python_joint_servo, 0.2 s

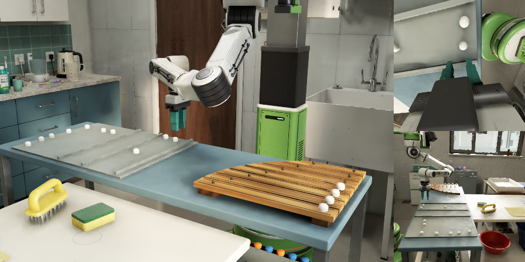R joints -18 63 109 137 -58 -98 -32, 451 -196 74, 0 1 -100, -100 0 0, 33. Torso joints 503. Base. Camera 1677 675 470, -81 -52 -27, -54 84 0
arm.servo_j([-0.309, 1.106, 1.906, 2.392, -1.016, -1.705, -0.551])
arm.gripper.move(0.033)
torso.move(0.503)
base.move(0.000, 0.000, 0.000)

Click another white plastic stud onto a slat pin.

arm.servo_j([-0.216, 1.071, 1.905, 2.342, -0.989, -1.699, -0.597])
